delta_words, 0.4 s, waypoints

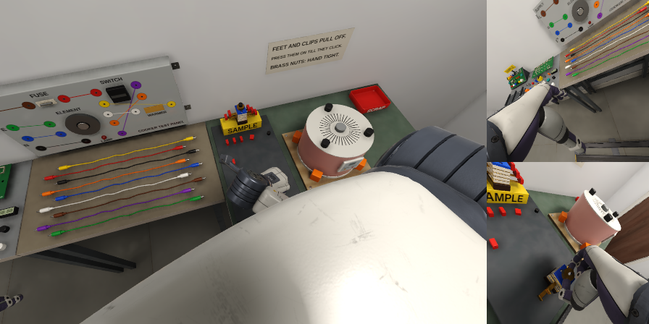R 76 674 288, 0 100 1, 76 0 65, 8, tips 18 31 106, 18 64 108, 6 45 63, -10 43 56, -22 42 51. L -465 591 -56, 0 100 0, 56 0 -83, 96, tips 15 12 123, 21 -106 124, 4 -106 125, -13 -107 122, -28 -104 102. Base. Head -34 60. Camera 1524, 0 87 50, 100 0 0

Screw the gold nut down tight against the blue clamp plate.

R tipaway 0 close 8t501512494i503485493m500500501r500499500l501500500 L left 1 B500500500 E499499
